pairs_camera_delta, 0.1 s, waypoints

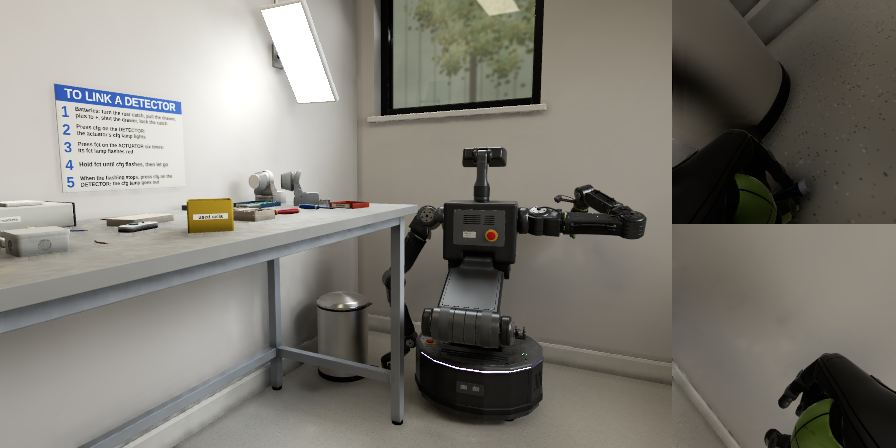R 1076 49 2142, 1 99 12, 23 -12 97, 13, tips 15 27 124, 15 67 125, 6 43 75, -10 40 67, -22 39 59. L 258 712 2231, 1 99 11, 88 4 -47, 0, tips 15 -36 124, 16 -59 125, 6 -44 69, -10 -40 61, -21 -39 55. Base. Camera 988, -1 -99 -12

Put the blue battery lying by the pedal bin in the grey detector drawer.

R: position x=+0 y=-1 z=+0 rotation rx=+0.3 ry=+0.0 rz=-0.1 grip=+1 thumb thumb_x=-1 thumb_y=+0 thumb_z=+0 index index_x=+0 index_y=+1 index_z=+0 middle middle_x=+0 middle_y=+0 middle_z=+0 ring ring_x=+0 ring_y=+0 ring_z=+0 little little_x=+1 little_y=+0 little_z=-1 | L: position x=+0 y=-3 z=+0 rotation rx=-0.6 ry=+0.0 rz=+0.1 grip=-1 thumb thumb_x=+1 thumb_y=-16 thumb_z=-5 index index_x=+2 index_y=+16 index_z=-6 middle middle_x=+0 middle_y=+0 middle_z=-4 ring ring_x=+0 ring_y=-1 ring_z=-4 little little_x=+0 little_y=-1 little_z=-2 | base forward=+0 left=+0 turn_left=+0.0
